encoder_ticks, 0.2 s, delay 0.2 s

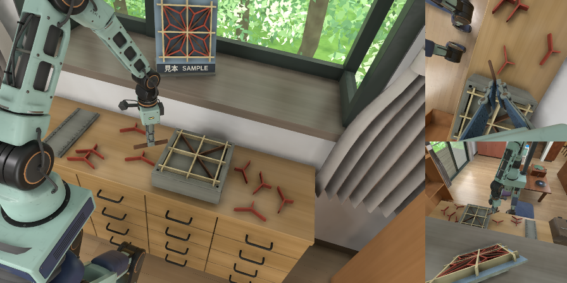R joints 1 34 -16 118 17 30 25, 449 -108 156, 2 -1 -100, 81 58 1, 5. Torso joints 285. Base. Camera -269 -451 934, 71 11 -69, 26 -96 12
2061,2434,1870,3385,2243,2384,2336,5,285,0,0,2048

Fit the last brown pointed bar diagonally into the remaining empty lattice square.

2207,2446,1886,3321,2202,2425,2155,0,285,0,0,2048
